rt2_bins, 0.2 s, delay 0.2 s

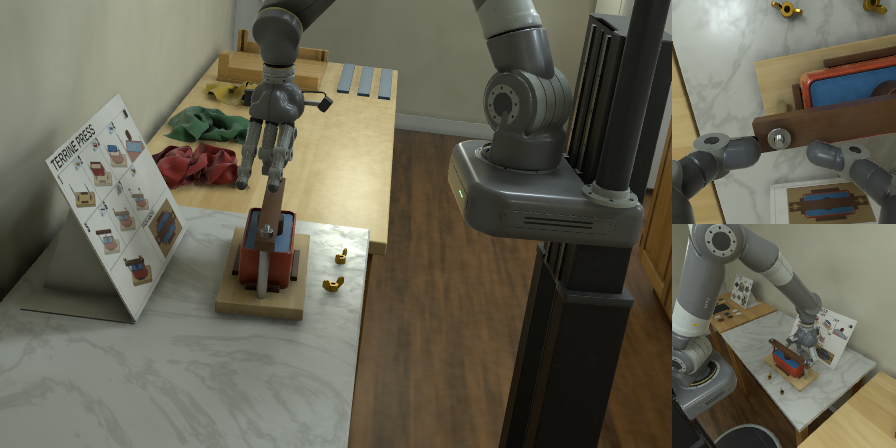R 475 -160 1006, -7 2 -100, 28 96 0, 37, tips 0 -31 158, 30 124 157, 0 29 160, -30 121 160. Base. Camera 500 1676 1654, -7 -92 -38, -99 4 11

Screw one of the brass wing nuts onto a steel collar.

0 107 127 121 129 126 157 193 128 128 128 128 128 128 128 128 128 128 127 128 128 128 128
